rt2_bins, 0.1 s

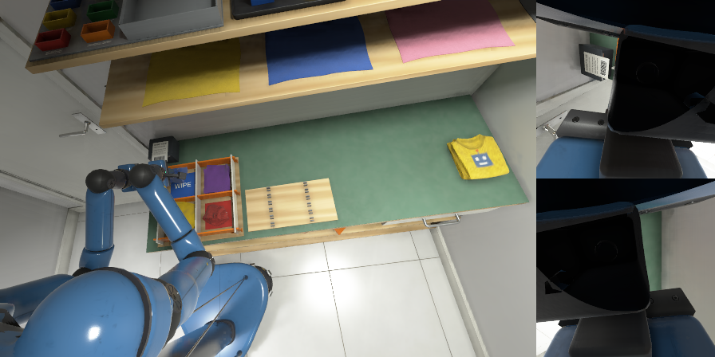R 538 -18 212, 45 11 -89, 89 1 45, 5. L 538 69 213, 45 -10 -89, -89 -1 -45, 10. Base. Camera 114 -463 1044, 39 7 -92, -8 -99 -11

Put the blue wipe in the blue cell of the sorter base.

0 138 128 125 128 129 130 255 137 129 125 128 128 128 239 128 128 128
